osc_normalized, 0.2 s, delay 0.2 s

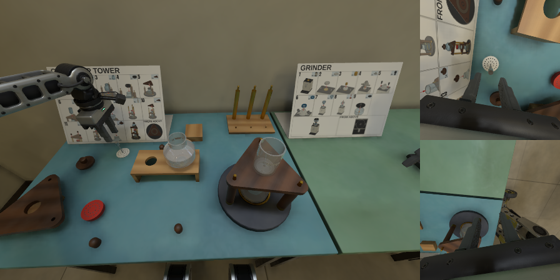R 277 -396 252, -6 16 -98, -93 -37 0, 38. L 525 355 106, 0 0 -100, -100 0 0, 36. Base. Head 0 46. Camera 120 0 496, 69 0 -72, 0 -100 0

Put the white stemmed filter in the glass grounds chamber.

[0.000, 0.000, 0.000, 0.000, 0.000, 0.000, 0.31, -0.007, -0.017, -0.114, 0.000, 0.000, 0.000, 0.35, 0.000, 0.000, 0.000, 0.000, 0.000]
